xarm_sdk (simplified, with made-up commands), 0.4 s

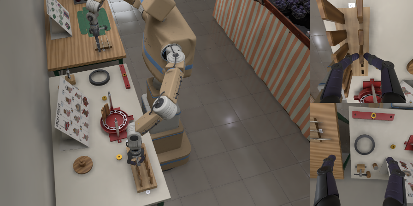R 380 -349 314, 0 0 -100, 0 100 0, 126, tips 0 -74 146, 0 74 147. L 331 553 127, 0 0 -100, 100 -1 0, 10, tips 0 14 146, 0 -13 147. Base. Camera 456 1266 1537, -20 -61 -77, -96 29 1
right.set_servo_cartesian([379.7, -348.7, 314.4, -179.9, -0.1, 180.0])
right.set_gripper_position(850)
right.move_thumb(0.0, -74.4, 146.1)
right.move_index(0.0, 73.7, 146.7)
left.set_servo_cartesian([330.8, 553.1, 127.1, -179.9, -0.2, 89.6])
left.set_gripper_position(67)
left.move_thumb(0.0, 13.7, 145.8)
left.move_index(0.0, -12.8, 146.8)
base.move(0.0, 0.0, 0.0)

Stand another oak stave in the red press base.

right.set_servo_cartesian([379.8, -348.8, 314.3, -179.9, -0.1, 180.0])
right.move_index(0.0, 73.6, 146.8)
left.set_servo_cartesian([331.5, 552.7, 129.3, -180.0, -0.2, 89.6])
left.set_gripper_position(0)
left.move_thumb(0.0, 6.4, 143.1)
left.move_index(0.0, -0.5, 142.3)
base.move(0.2, -0.1, 0.0)
